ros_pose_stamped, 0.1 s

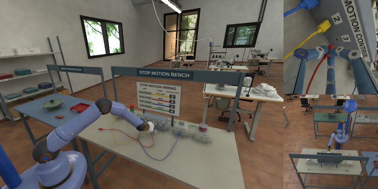R 700 -315 913, 79 -7 -61, 24 -88 42, 7, tips 0 -15 145, 3 1 140, -14 8 145. Base. Camera -165 -641 1604, 83 41 -37, 42 -91 -5
pose: {position: {x: 0.6996, y: -0.3154, z: 0.9130}, orientation: {x: 0.872, y: 0.205, z: 0.421, w: 0.140}}
gripper: {position: 0.0068}
thumb: {thumb_x: 0.0000, thumb_y: -0.0147, thumb_z: 0.1447}
index: {index_x: 0.0032, index_y: 0.0015, index_z: 0.1400}
middle: {middle_x: -0.0135, middle_y: 0.0084, middle_z: 0.1453}
base: {forward: 0.0000, left: 0.0000, turn_left: 0.000}

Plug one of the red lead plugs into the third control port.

pose: {position: {x: 0.7016, y: -0.3148, z: 0.9122}, orientation: {x: 0.872, y: 0.205, z: 0.421, w: 0.140}}
gripper: {position: 0.0000}
thumb: {thumb_x: -0.0010, thumb_y: 0.0022, thumb_z: 0.1349}
index: {index_x: 0.0003, index_y: -0.0005, index_z: 0.1379}
middle: {middle_x: 0.0035, middle_y: -0.0105, middle_z: 0.1313}
base: {forward: -0.0002, left: 0.0000, turn_left: 0.000}
